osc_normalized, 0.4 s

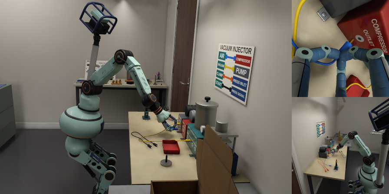R 531 -348 853, 67 -7 -74, 28 -90 34, 0, tips 0 -8 133, 5 3 130, -8 7 134. Base. Camera 206 -1767 1439, 9 96 -25, 100 -8 4

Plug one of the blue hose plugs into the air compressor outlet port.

[0.014, -0.113, -0.044, -0.012, -0.022, 0.063, 0.83, 0.000, -0.006, 0.006, 0.006, 0.006, 0.006, -0.006, 0.006, 0.013, 0.000, 0.000, 0.000]
